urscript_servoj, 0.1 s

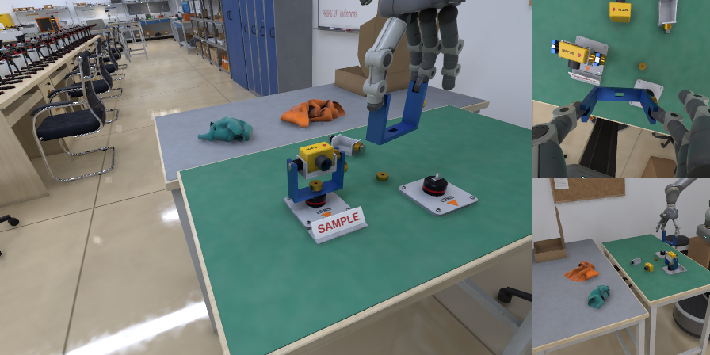R joints -32 7 -16 113 -17 71 60, 482 135 240, 0 1 -100, 43 -90 -1, 102, tips 0 -68 176, 30 94 176, 0 57 178, -30 94 176. Torso joints 753. Camera 29 431 384, 85 -10 -52, -16 -98 -8
servoj([-0.5614, 0.1193, -0.2762, 1.9782, -0.2928, 1.2362, 1.0421])
rq_move(84)
set_thumb([0.000, -0.068, 0.176])
set_index([0.030, 0.094, 0.176])
set_middle([0.000, 0.057, 0.178])
set_ring([-0.030, 0.094, 0.176])
set_torso([0.753])

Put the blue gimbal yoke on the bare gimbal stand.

servoj([-0.4890, 0.1218, -0.3293, 2.0430, -0.2681, 1.1623, 1.0519])
rq_move(109)
set_thumb([0.000, -0.052, 0.177])
set_middle([0.000, 0.033, 0.176])
